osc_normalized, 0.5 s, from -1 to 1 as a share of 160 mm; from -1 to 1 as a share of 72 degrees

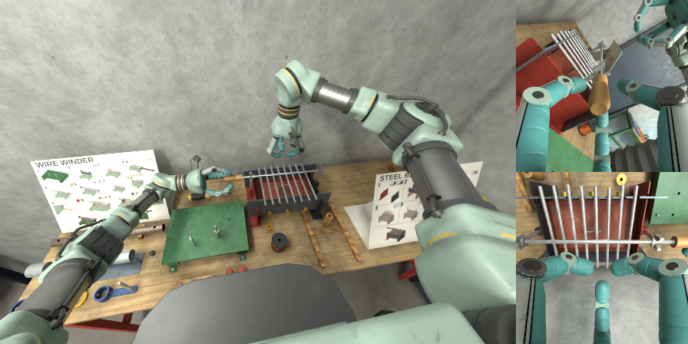R 557 -176 1120, 0 0 -100, 53 85 0, 23, tips 0 -20 132, 17 10 132, -17 10 133. L 570 22 1019, -3 -100 -1, 0 -1 100, 43, tips 0 29 146, 26 -15 147, -26 -15 147. Base. Camera 107 -13 1522, 68 -11 -72, -16 -99 0

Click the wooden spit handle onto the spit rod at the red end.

[0.000, 0.000, 0.000, 0.000, 0.000, 0.000, 0.68, 0.000, 0.000, 0.000, 0.000, 0.000, 0.000, 0.000, 0.000, 0.000, 0.013, 0.356, 0.088, 0.000, 0.000, 0.000, 0.38, 0.000, 0.000, 0.000, 0.000, 0.000, 0.000, 0.000, 0.000, 0.000, 0.000, 0.000, 0.000]
